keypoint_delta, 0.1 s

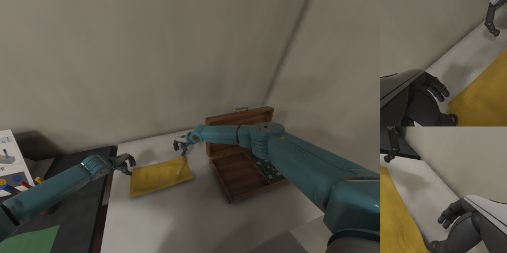R -61 595 479, -13 99 -11, -65 -1 76, 36, tips 15 21 124, 24 72 125, 7 73 126. L -307 595 365, 17 99 2, 12 0 -99, 36, tips 15 -22 124, 24 -72 125, 7 -72 125. Base. Camera 1440, 0 64 77, 100 0 0

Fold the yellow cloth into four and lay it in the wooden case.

R482488488514501504497500499t500499500i500500500m500500500 L525488493487501490506500500t500500501i500500501m500500500
